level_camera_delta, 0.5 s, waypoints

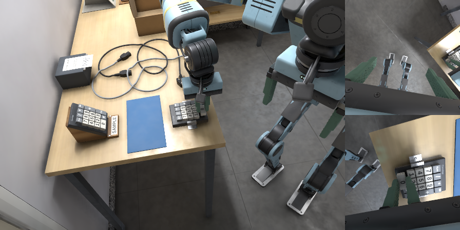R 34 611 530, 0 100 0, -99 0 -12, 16. L 198 392 309, 0 100 0, -68 0 73, 110. Base. Camera 663, -8 77 64, 99 10 0

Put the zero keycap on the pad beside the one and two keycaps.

R497510502500500500484 L500500500 B500500500
